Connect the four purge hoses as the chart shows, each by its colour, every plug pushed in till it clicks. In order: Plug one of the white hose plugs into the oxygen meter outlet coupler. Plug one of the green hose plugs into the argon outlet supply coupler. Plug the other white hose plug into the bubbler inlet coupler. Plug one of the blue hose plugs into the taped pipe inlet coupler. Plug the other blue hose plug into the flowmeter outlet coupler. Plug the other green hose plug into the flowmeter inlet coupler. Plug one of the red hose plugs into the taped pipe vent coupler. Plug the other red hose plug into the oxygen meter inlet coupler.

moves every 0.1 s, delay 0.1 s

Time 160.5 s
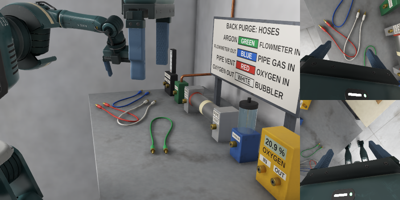C517 R506522361500600501469501405110e447481316 L479564525513591540595500469110e395506525

B520499484
B509500493
hold
hold
hold
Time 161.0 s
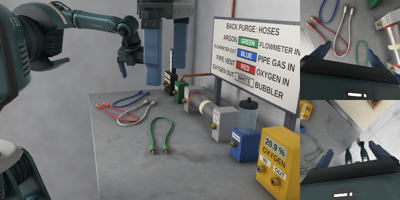C517 R511522354501600501465501406110e452481310 L490564519515591539594500465110e411506521

hold
hold
hold
L501504506500500500460
L504508513500500500460
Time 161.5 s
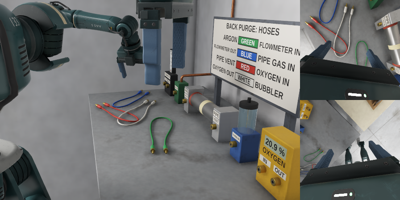C517 R511522354501600501465501406110e451481310 L490564519515591539594500465109e410506521

L507515523500500500460
L510520532500500500460
L511524538500500500460
L512526541500500500460e510506503
L512527543501500499460e513507503
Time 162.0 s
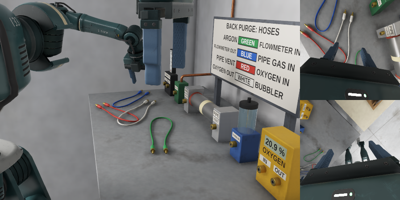C517 R511522354501600501465501406110e451481310 L494574535514591539594500465063e413506522

L512526542e514507503
L512526539e516507503
L511526534500501500500e518508503
L508526527
L506523519
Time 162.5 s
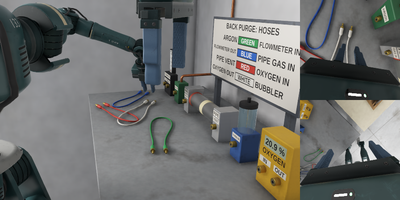C517 R511522354501600501465501406110e451481310 L500589555515591539593500464028e421510524

L504518511
L503512505
L501506502
L501502501
hold
